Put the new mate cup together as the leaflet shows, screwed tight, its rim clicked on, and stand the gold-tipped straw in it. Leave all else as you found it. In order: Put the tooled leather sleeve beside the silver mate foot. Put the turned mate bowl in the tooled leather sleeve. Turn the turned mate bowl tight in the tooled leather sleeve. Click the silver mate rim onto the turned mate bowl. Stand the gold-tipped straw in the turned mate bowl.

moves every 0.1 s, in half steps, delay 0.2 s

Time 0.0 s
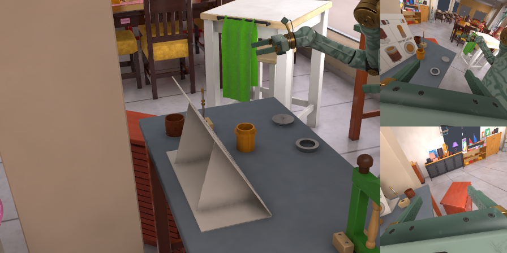C528 R559647692401517497498505600110e677662670 L619620525447531579582496557110e709642478

hold
B500499501
B499495502
B497491503
B496487505
B496482508
R500500500 L500500500 B495477510
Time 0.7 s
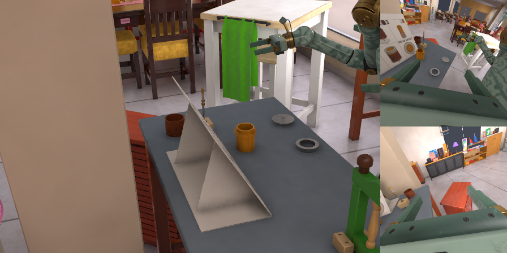C528 R557647693401517497497505600110e676662672 L618620527446531578581495558110e709642480

B493474511
B492470512
B491466514
B491463515
B490460516
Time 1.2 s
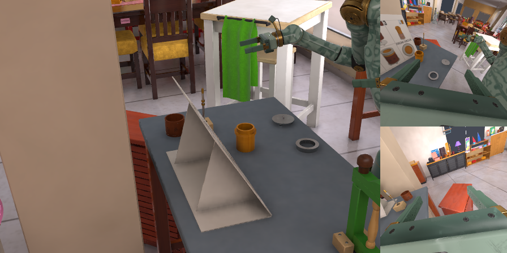C528 R547646700402517493493505600110e667662682 L615620536443531576579496561110e707642492

B489457518
B489455519
B489453520
B488452520
B488450520
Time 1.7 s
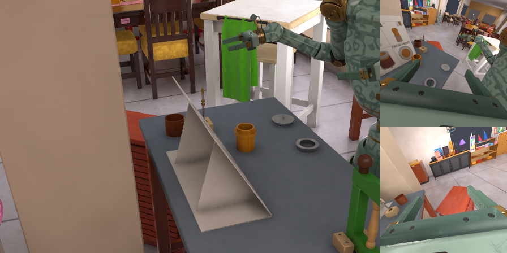C528 R529647710402517486487505599110e651662700 L608620552438531572575496566110e704642513

B488449521
B488450521
B488450520
B488451520
B488452520
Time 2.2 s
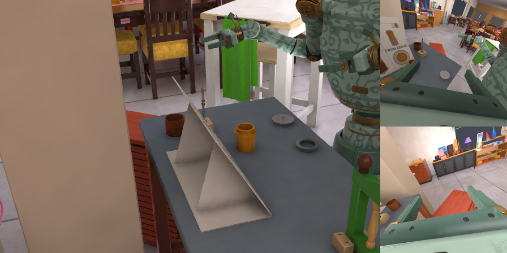C528 R508647721404517478479505598110e630662720 L599620569432531567569496572110e697642538

B489455519
B489457518
B490459517
B490462516
B491464514
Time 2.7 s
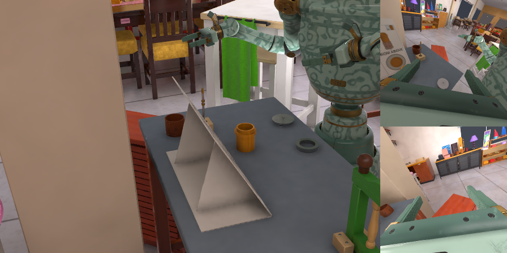C528 R487647729406517471472505596110e609662738 L589620584428531562564495577110e689642561

B492468513
B493472512
B494476510
B495480508
B496484506
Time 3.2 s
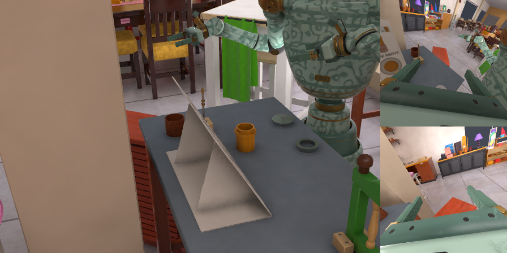C528 R472647734407517467467505594110e593662750 L581620595425531558560496580110e682642577

B497489505
B498493503
hold
hold
hold
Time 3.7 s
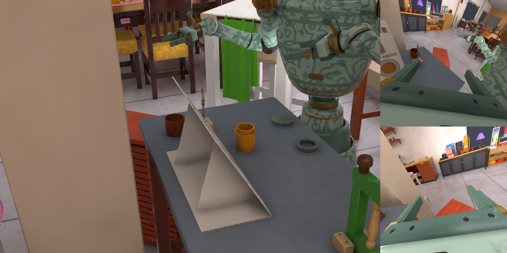C528 R467647736408517465465505594110e586662754 L578620599424531557558496581110e679642584

R495510464510494492500 L520480472
R491524425522486487500 L540462442
R489530398531478483500 L556448420
R490532386536474480500 L564442413
R491534382537472479500 L563446425
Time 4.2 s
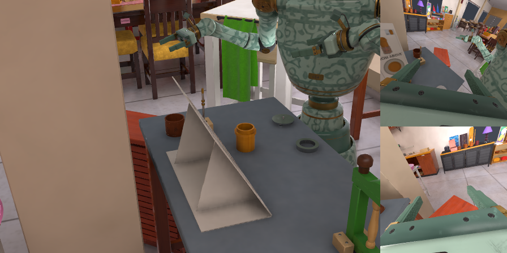C528 R465650725412527461459497591110e582661756 L584615590424531557558495581110e682639582

R494532381536468480500 L552456441
R496530379536464480500 L537470460
R500530380536462482500 L522482479
R502528381534460482500 L508492492
R504526381531458483500
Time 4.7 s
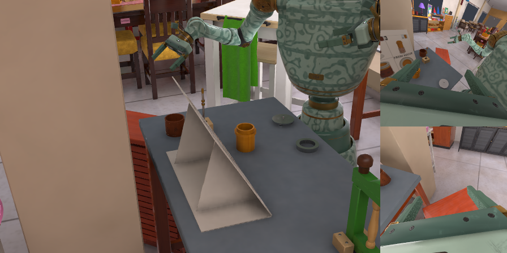C528 R463659692432556452433478571110e556654762 L598603574424531557558496581110e689627577

R506524382529454485500 L500500500
R509520385527452484488e382430438
R512516398522456485500e402436433
R511512412518460488500e423444430
R511510418515462489500e441462425
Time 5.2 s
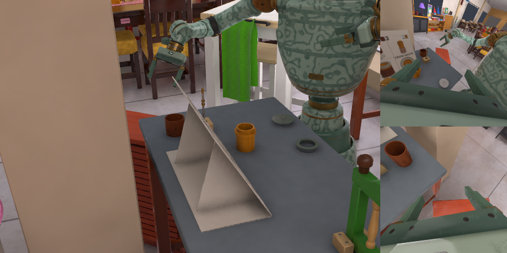C528 R464666660462578450408475530098e521636752 L599602573424531557558496581110e690626576

R511508418513462489500e459494411
R514508415511460488500e470516399
R519508404512454487500e477516382
R526508393512446485500e483506359
R530504392510444486500e491492353
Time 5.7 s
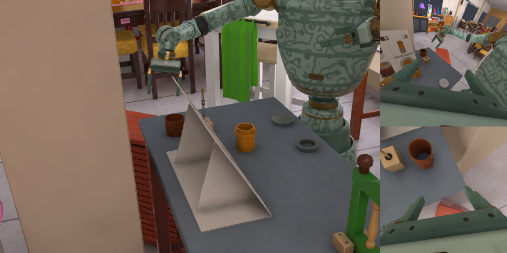C528 R467670637489589455402483492098e506630729 L599603573424531557558496581110e690626576

R532504403508448486500
R526504422505458489500
R520502447502472492500
R513502472501486496500
R507502487500494500500
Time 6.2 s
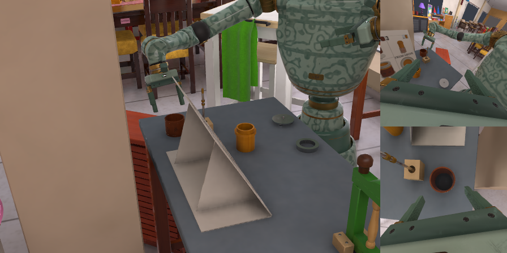C528 R474673612520592466415499448098e504627693 L599603573424531557558496581110e690626576

R503502497
R502500499
R500500500500500500500
hold
R502498501
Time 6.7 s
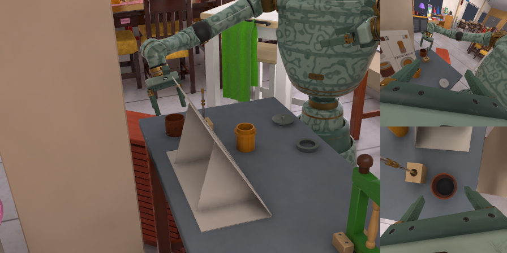C528 R475673609522592467417500444098e505625686 L599603573424531557558496581110e690626576

R506512493
R509536480498500499500
R515554473
R515558475
R513550483
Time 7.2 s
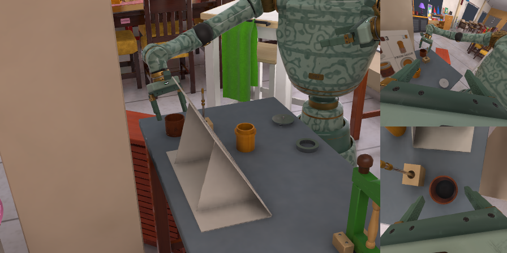C528 R476679607523592467417500444098e507626684 L599603573424531557558496581110e690626576

R509534488
R506520493
R503510497
R500504500
R500500500
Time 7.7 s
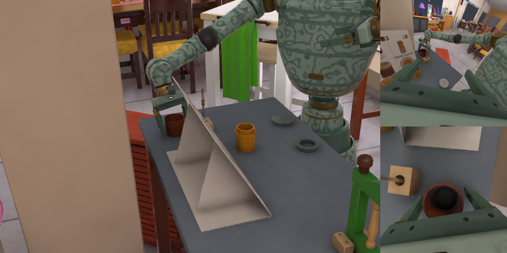C528 R479689602523592467418500443098e511630678 L599603573424531557558496581110e690626576

hold
R502498501500500500460
R502498501500500500460
R499500502500500500474
hold
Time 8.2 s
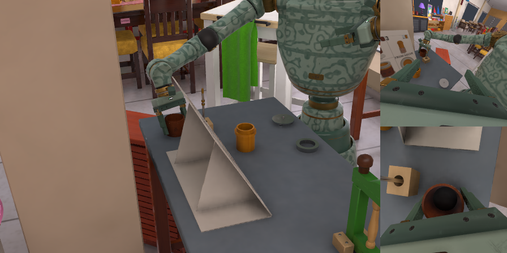C528 R479689602523592467417500443070e511630677 L599603573424531557558496581110e690626576

hold
hold
R501470502
R506438510500498500500
R526420534500494500500
R553420557501490498500e469506593
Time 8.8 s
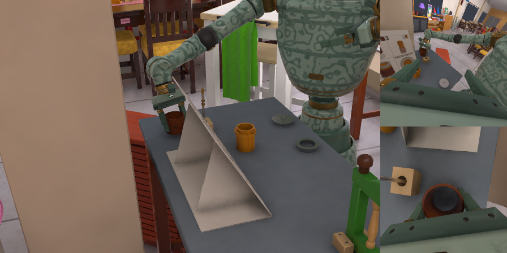C528 R479685603522592467417500444070e510630678 L599603573424531557558495581110e690626576

R584440567501486498500e479514598
R607466565501484496500e489516588
R623486551501484496500e501518566
R629496536501484496500
R633502520501484498500
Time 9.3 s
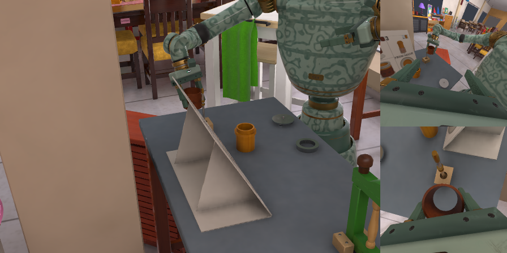C528 R499670617525592469424499435069e504631701 L599602573424531557558496581110e690626576

R636506509502484499500
R635508498502486499500
R633510491501486498500e526538463
R632512485501488498500e532542450
R629512480501490498500e536538441
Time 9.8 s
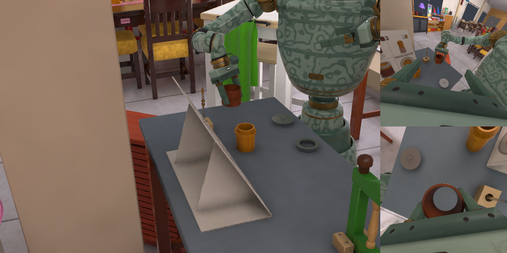C528 R535671620529592473433499426069e507637705 L599603573424531557558496581110e690626576

R624516477499490498500
R614520476498492499500e533518438
R585520483500496500500e518504453
R556518492e510498471
R532512498
